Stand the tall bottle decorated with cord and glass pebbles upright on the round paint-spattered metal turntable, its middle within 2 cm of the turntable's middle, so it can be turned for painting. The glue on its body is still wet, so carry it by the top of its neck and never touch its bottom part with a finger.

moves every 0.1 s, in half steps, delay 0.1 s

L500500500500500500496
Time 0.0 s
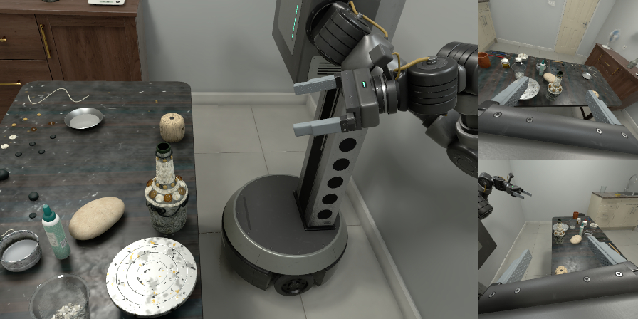C541 R462587529507527404403478487110e467613636 L529593391407535512510495599110e631616402

L491504502500498497500
L480510507502494490493
L456520514503490479500
L432528522502484466496e470404444
L427528523502482466500e462390441
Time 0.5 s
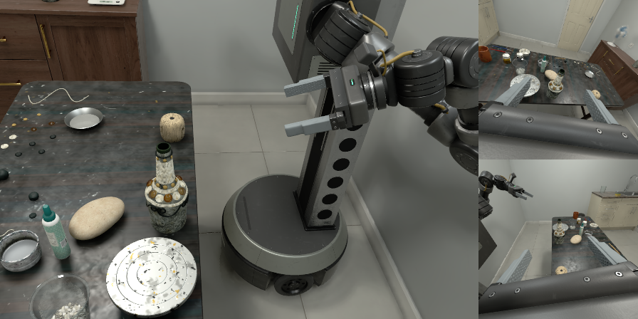C541 R462587529507528404403478487110e467613636 L524595392410542508505493600099e629612399

L440522520502486475500
L459514514501490483500
L471510509501492486500e484420485
L474510510501492486497e507384508
L474510510502492487500e521352530
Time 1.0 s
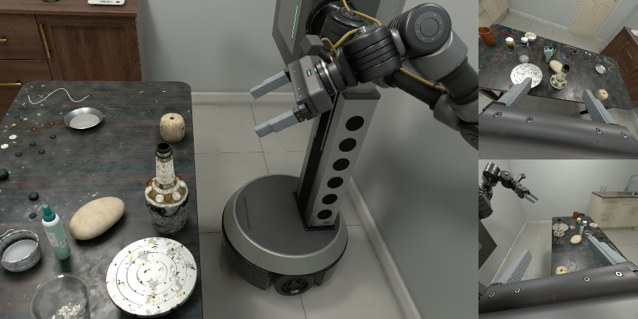C541 R462587528507528404403478487110e467613636 L512600396419559500494492599096e621592388

L474508512501494489496e510342539
L471508512501494489500e489340539
L465512512501492486497e458342531
L454518514501488480500e418358510
L445520516502486477496e389384491
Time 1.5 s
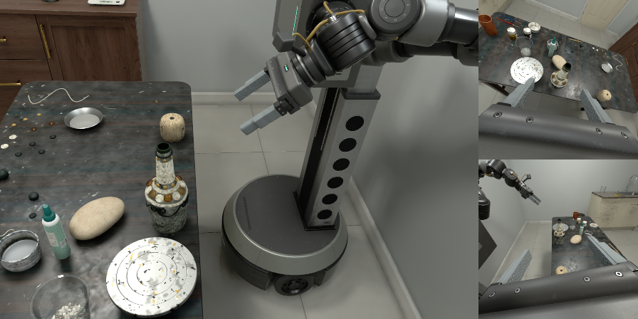C541 R462587529507527404403478487110e467613636 L505602398426568495486492599089e620556395

L439524518502486475500e369406484
L438528520503484473497e359414490
L438532520505484472500e348416502
L433534521505482472496
L428540520503482470500e329442516
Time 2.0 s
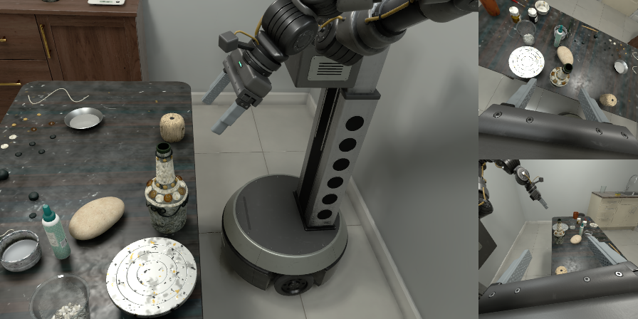C541 R462587528507528404403478487110e467613636 L491608403444582489472494596078e589532394

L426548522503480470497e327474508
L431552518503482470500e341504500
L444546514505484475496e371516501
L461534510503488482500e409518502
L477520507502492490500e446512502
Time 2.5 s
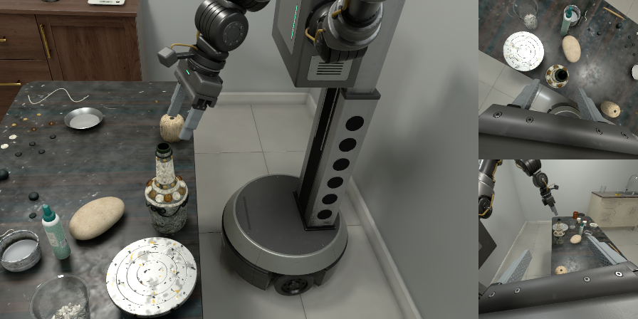C541 R461587528507528404403478487110e467613636 L475619407466593485458499591071e552525396

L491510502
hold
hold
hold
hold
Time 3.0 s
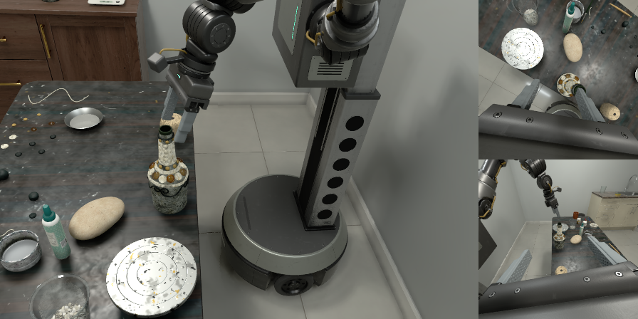C541 R462587529507528404403478487110e467613636 L473621407469594485455500590071e545527396

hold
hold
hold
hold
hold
